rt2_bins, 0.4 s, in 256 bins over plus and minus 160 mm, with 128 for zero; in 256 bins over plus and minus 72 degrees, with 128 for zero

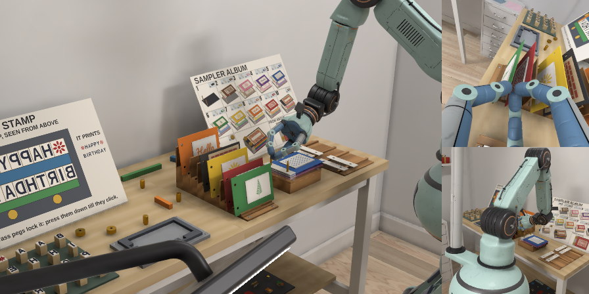R 407 228 129, 12 90 -42, 96 -21 -17, 4, tips 0 -14 143, 7 3 142, -7 3 142. Base. Camera -405 1675 821, 52 -77 -38, -82 -57 1

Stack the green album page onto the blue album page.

0 128 143 113 128 128 128 222 128 130 128 128 128 128 128 128 128 128 128 128
